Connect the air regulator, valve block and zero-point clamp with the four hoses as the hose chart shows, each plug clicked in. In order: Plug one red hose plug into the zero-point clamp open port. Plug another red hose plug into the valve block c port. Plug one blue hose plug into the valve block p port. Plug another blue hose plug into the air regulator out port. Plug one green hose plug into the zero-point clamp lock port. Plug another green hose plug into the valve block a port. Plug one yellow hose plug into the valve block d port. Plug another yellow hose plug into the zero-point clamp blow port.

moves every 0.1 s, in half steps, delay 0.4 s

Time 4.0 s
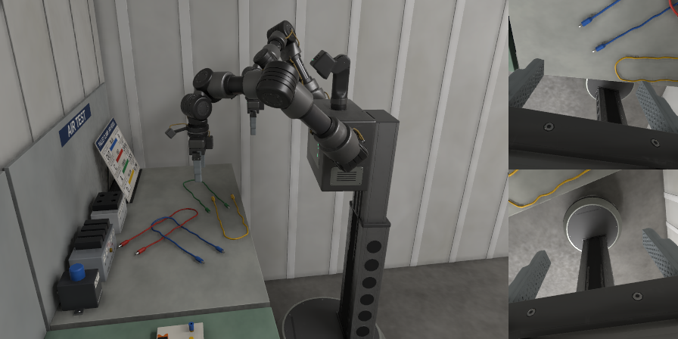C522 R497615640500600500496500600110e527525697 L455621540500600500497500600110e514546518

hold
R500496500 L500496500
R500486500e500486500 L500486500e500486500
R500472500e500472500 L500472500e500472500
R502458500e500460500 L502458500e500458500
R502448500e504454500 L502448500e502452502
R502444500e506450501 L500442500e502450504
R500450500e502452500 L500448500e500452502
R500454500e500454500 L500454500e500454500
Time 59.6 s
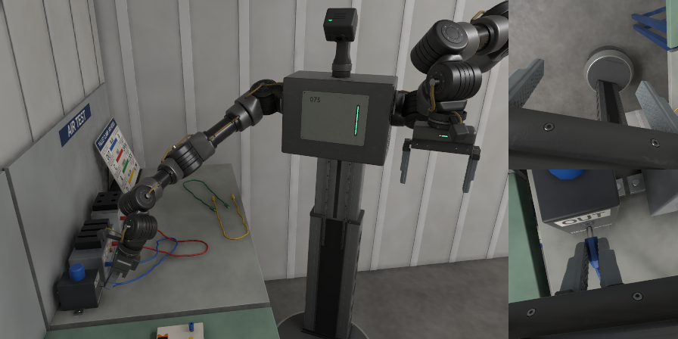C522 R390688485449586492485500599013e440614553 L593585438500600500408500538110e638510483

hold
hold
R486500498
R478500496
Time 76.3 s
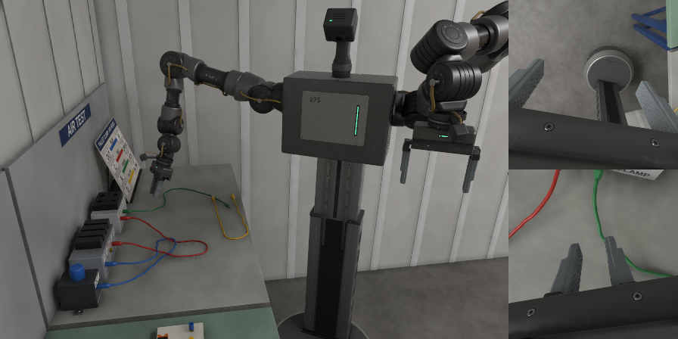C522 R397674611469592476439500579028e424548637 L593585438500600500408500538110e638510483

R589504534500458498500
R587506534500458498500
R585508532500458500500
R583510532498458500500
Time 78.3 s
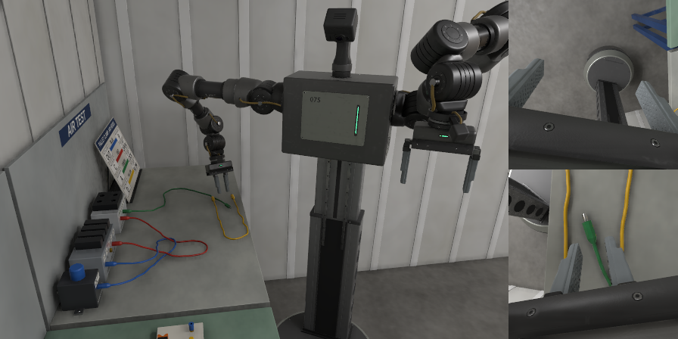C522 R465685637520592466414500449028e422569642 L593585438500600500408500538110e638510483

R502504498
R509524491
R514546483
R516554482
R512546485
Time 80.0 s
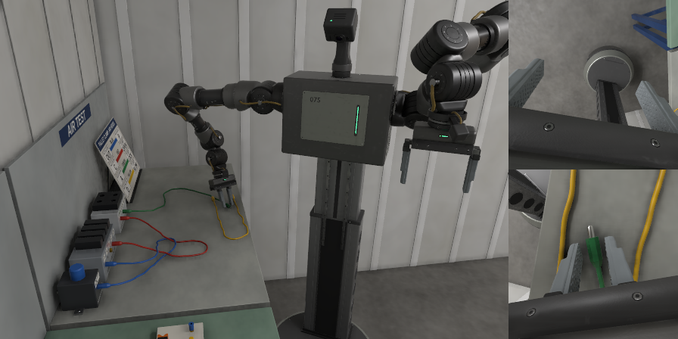C522 R469699633522592467418500443021e423582642 L593585438500600500408500538110e638510483

hold
R495478493500508500500
R488458485500516500500
R479450473500528500500
R474458461500536500500
R466464448500542500500
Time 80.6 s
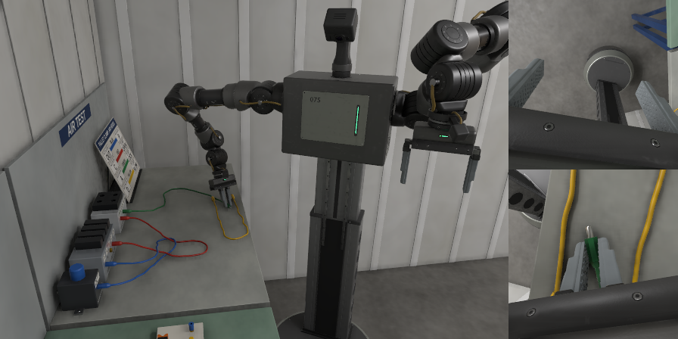C522 R469699633522592467418500443013e423582642 L593585438500600500408500538110e638510483

R459468437500542500500
R452472428500542500500
R447474419500542500500
R442478411498542500500
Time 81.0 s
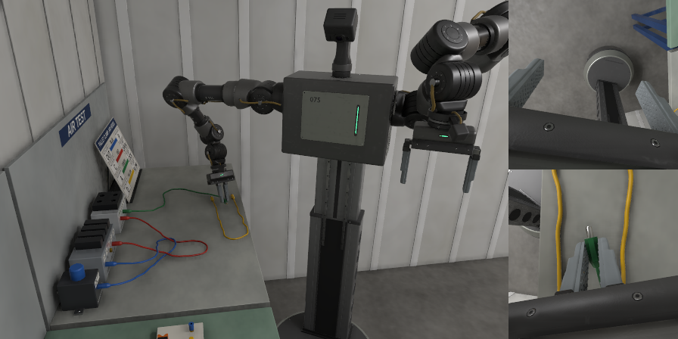C522 R466691628516592464409500458013e422574642 L593585438500600500408500538110e638510483

R440480405498540500500
R437484400500540500500
R433486400500540500500
R433490400500538500500
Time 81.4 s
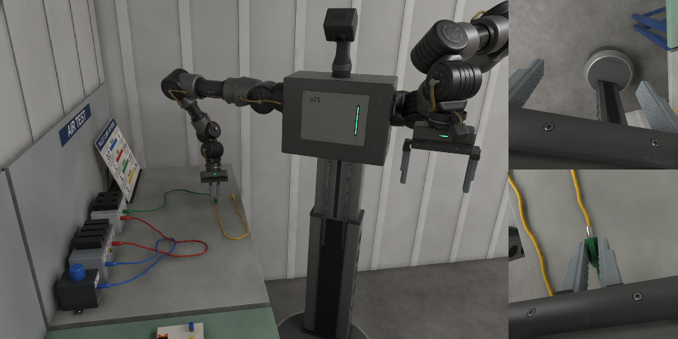C522 R456685614505592461401500486013e422566641 L593585438500600500408500538110e638510483

R433492400500538500500
R433494400500538500500
R433496400500538500500
R433498400500538500500
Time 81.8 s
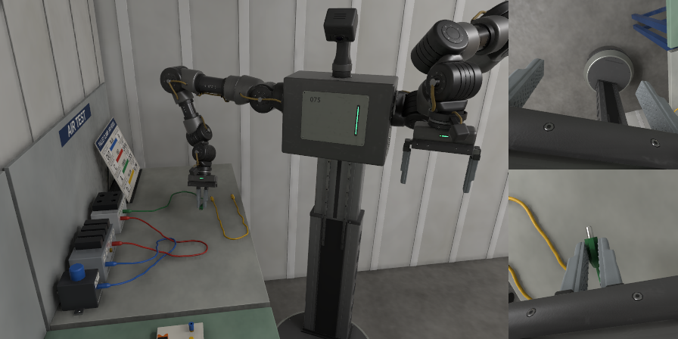C522 R444682594495592461401500514013e422562640 L593585438500600500408500538110e638510483

R433500400502538500500
R432502404502538500500
R432504404500538500500
R432506404500540500500e493586423
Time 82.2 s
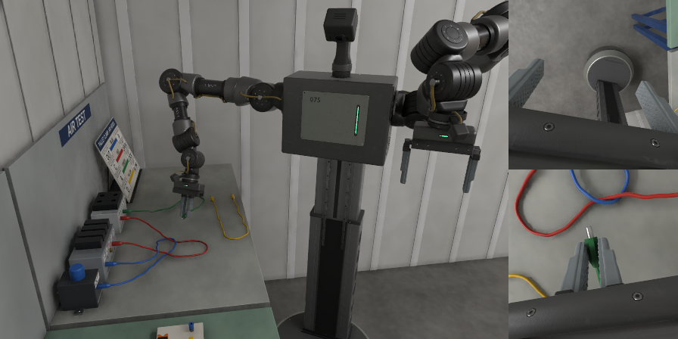C522 R431681574485592463408500538013e420568637 L593585438500600500408500538110e638510483

R432508404502540500500e494582409
R434508408502540500500
R437512414502542500500
R440514425500542500500
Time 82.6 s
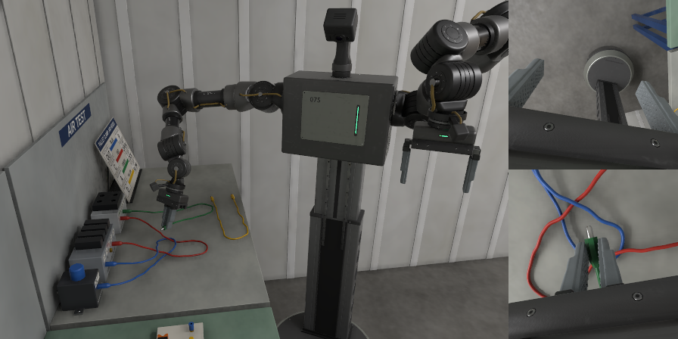C522 R417681554476592468421501561013e419585629 L593585438500600500408500538110e638510483

R445516431500542502500
R452518444500542502500
R457518455502542502500
R461520467502542500500
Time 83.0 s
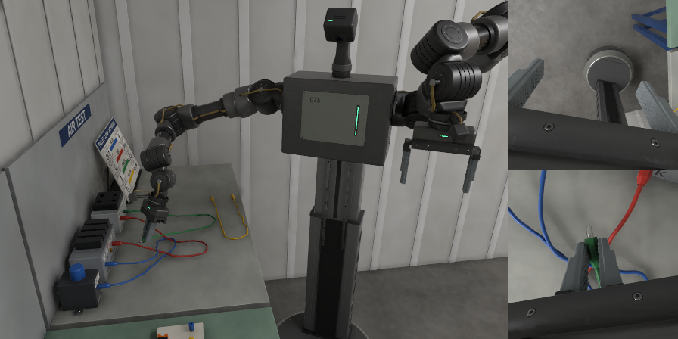C522 R404683536469592476441501581013e418600611 L593585438500600500408500538110e638510483

R468520478500538500500
R481514492500526502500
hold
R500500502
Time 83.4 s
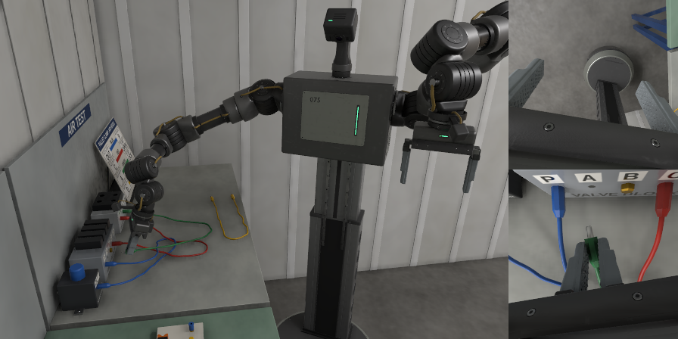C522 R394686523463592486467501594013e421608593 L593585438500600500408500538110e638510483

hold
hold
R485500506
R472500513502498500500
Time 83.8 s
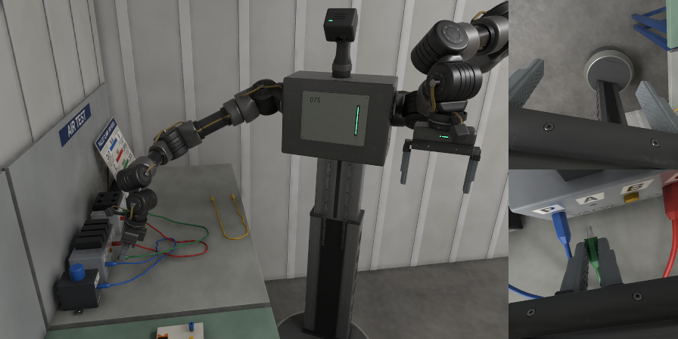C522 R389688520461592494485501599013e424610585 L593585437500600500408500538110e638510483

R470500513
R477500503
R480500498
R482500496500500502500
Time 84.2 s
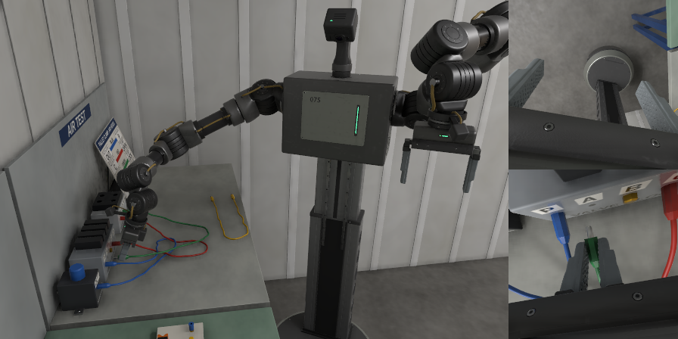C522 R389688521461592493485501599013e424610585 L593585438500600500408500538110e638510483

R488500497
R490500499
hold
hold
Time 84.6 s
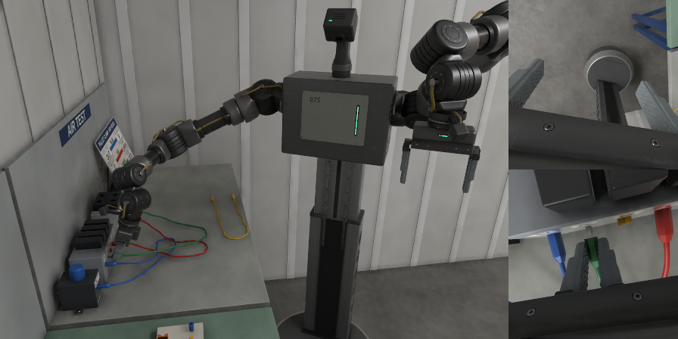C522 R383688522461592494484500599013e423609585 L593585438500600500408500538110e638510483

R484500498
R476500495
R474500495
R470500495
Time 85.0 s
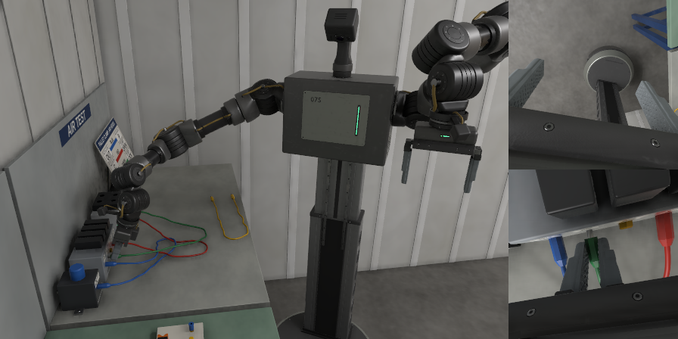C522 R383688522461592494484500599013e423609584 L594585438500600500408500538110e638510483

R470502495497502506500
R480500496
R494500499
R506500501498500502500
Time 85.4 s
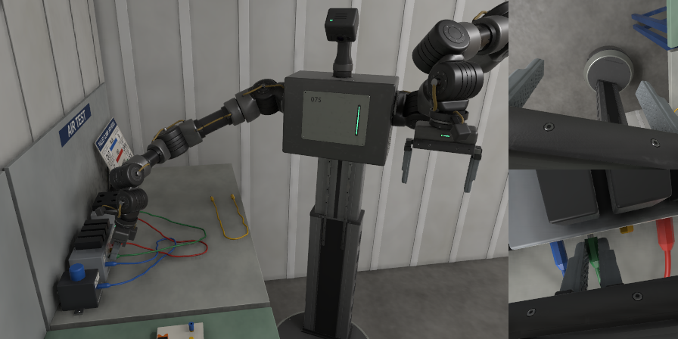C522 R382688521462592494484499599013e424609583 L594585438500600500408500538110e638510483

hold
hold
hold
hold
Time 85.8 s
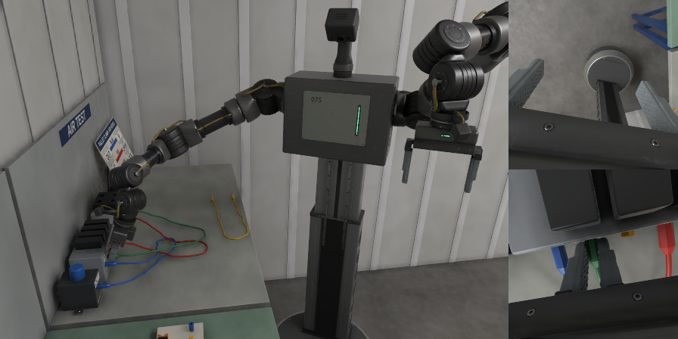C522 R381688521461592494484500599013e424609583 L594585438500600500408500538110e638510483

hold
hold
hold
R504500500500500498515
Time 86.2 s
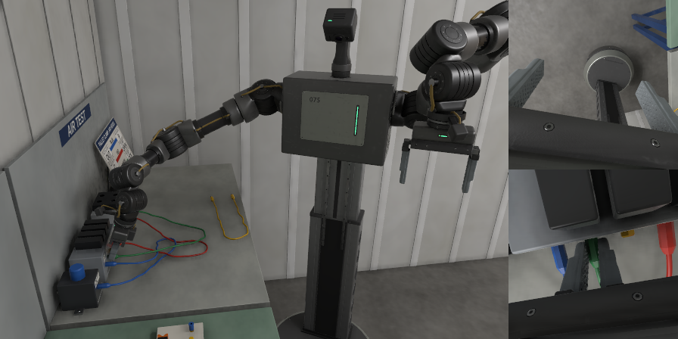C522 R381688521461592493484500599013e423609584 L593585438500600500408500538110e638510483

hold
hold
R502498500
R506484503
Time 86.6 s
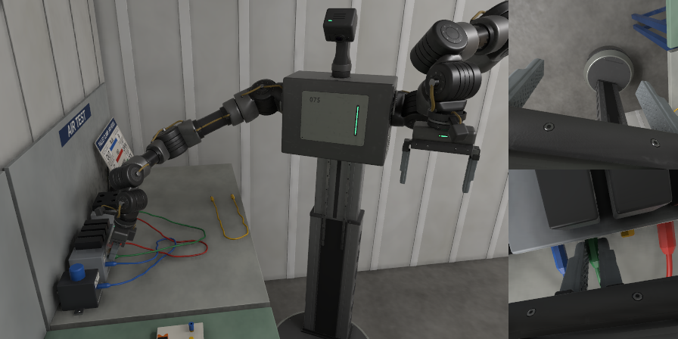C522 R381688521460592493484500599013e423609584 L593585438500600500408500538110e638510483

R517456508
R528432515500494504500e482468532
R538422522499482510500
R543422531496472514500
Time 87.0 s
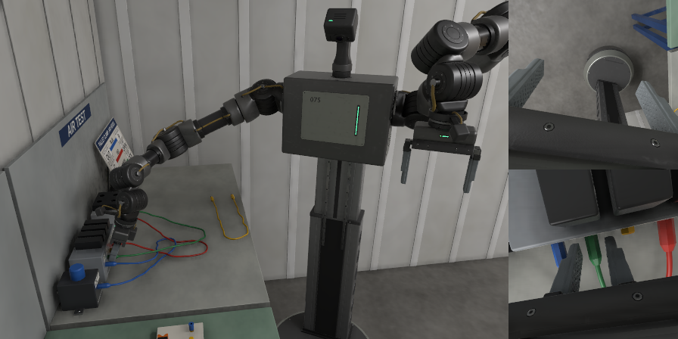C522 R381688521461592494484500599028e423609584 L593585438500600500408500538110e638510483

R548426538496466514500
R549428544496464514500
R551430546494464515500
R551434548492464515500
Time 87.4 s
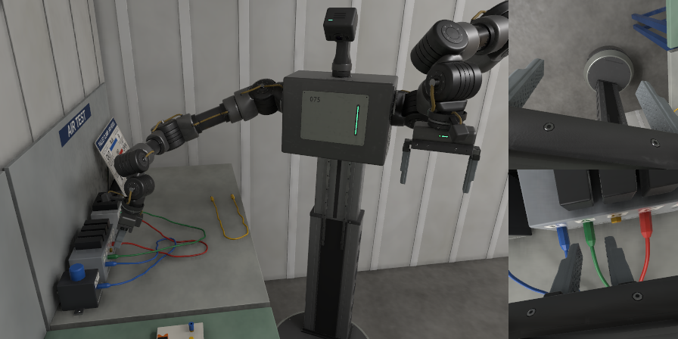C522 R387675524458590490477500597028e420604590 L593585437500600500408500538110e638510483

R553434550492464513500
R551438550492464513500
R549442548490466513500
R547446546488464513500
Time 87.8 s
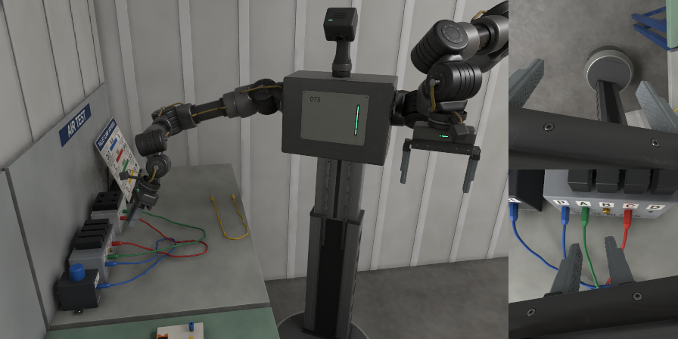C522 R397661533452584475454500589028e417596607 L593585438500600500408500538110e638510483

R545448543489464511500
R540450539487462509500
R535454532487462509500e544392575
R525458525485464510500
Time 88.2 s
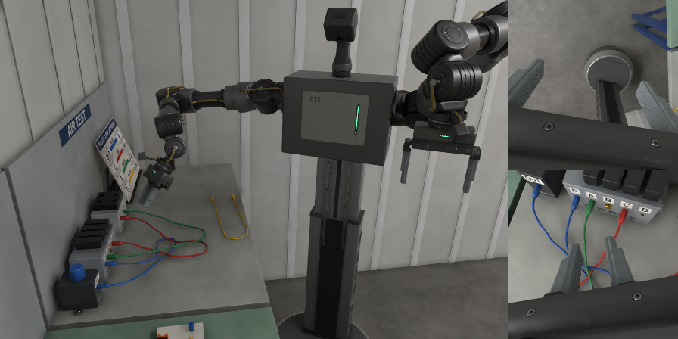C522 R406649543452578459435499576028e417582626 L593585438500600500408500538110e638510483

R516462516483464510500
R507472511487472507500
R499484506492484503500
hold
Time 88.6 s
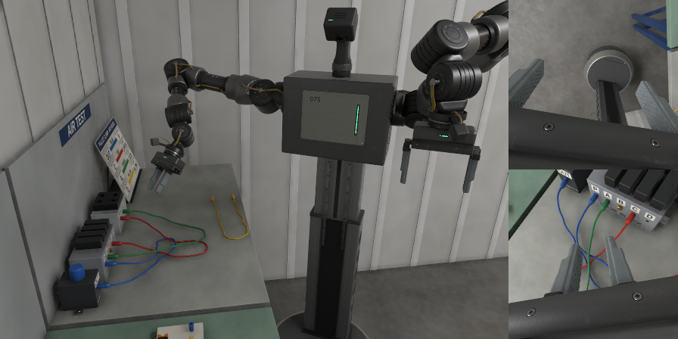C522 R413640550459571442418500558028e424559642 L593585438500600500408500538110e638510482

R500500498
hold
hold
B500500497
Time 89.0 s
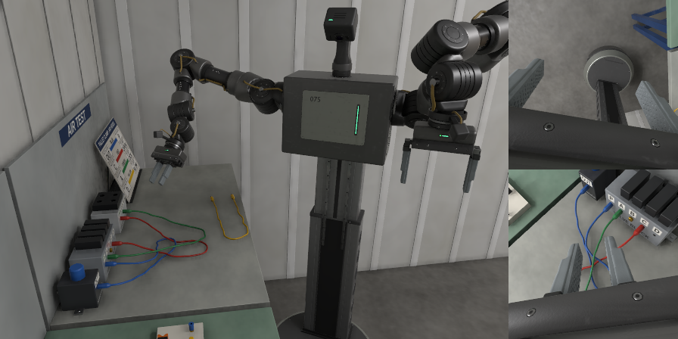C522 R415635552466565431410500544028e429550650 L593585438500600500408500538110e638510482

B500500492
B500500485
B500500479
B500500474
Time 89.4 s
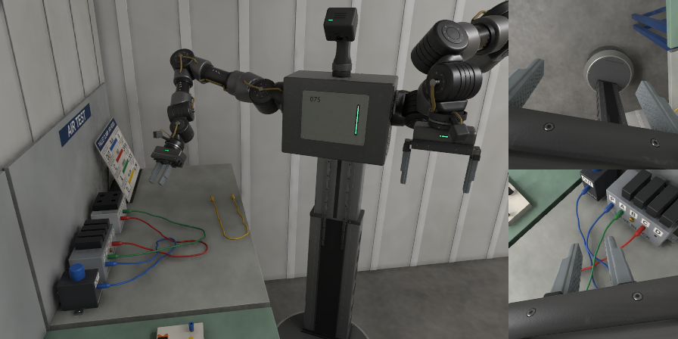C522 R415635552467564431410500544028e429550650 L593585438500600500408500538110e638510482

R500500502 L498500502 B500500468
B500500462
L498500500 B500500457
R500500502 B500500452
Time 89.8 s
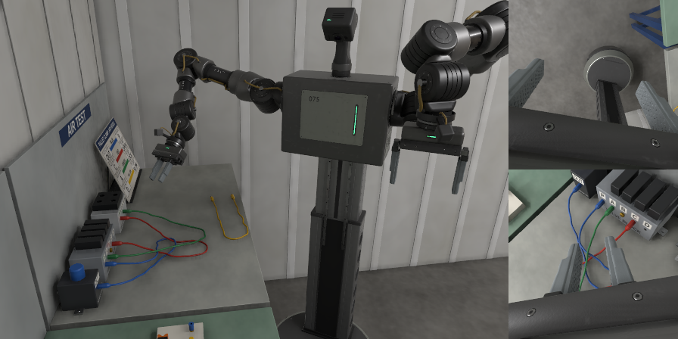C522 R413635560463564433412500548028e432550656 L586585437500600500409500543110e634510480

B500500447
B500500442
R500500502 L500498502 B500500438
L500498502 B500500433
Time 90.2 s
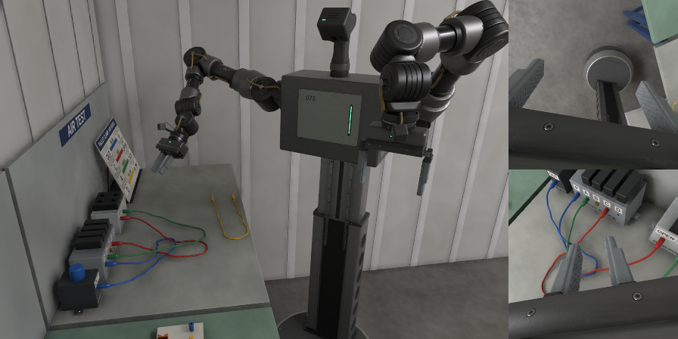C522 R410635579456564438419500558028e439550671 L567585437500600500415500553110e621510474

B499500430
B499500427
R502500502 B500500424
B500500421
